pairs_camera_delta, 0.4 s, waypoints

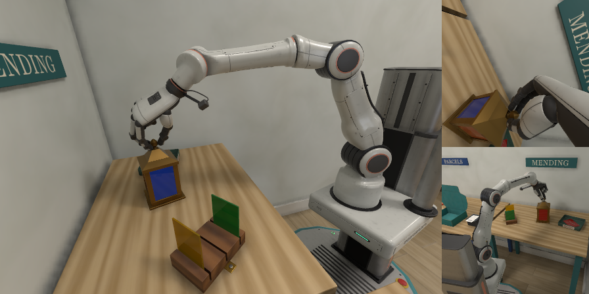R -228 -16 690, -18 67 72, -88 22 -43, 19, tips 20 45 177, 34 85 178, 9 87 179, -15 61 80, -31 59 72. Camera 473, -5 -91 -40

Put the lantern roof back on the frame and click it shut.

position x=+0 y=-2 z=-1 rotation rx=+0.0 ry=+0.0 rz=+0.0 grip=+12 thumb thumb_x=+1 thumb_y=-8 thumb_z=+0 index index_x=+0 index_y=+9 index_z=+0 middle middle_x=+0 middle_y=+8 middle_z=+0 ring ring_x=+1 ring_y=-5 ring_z=+5 little little_x=+1 little_y=-4 little_z=+4
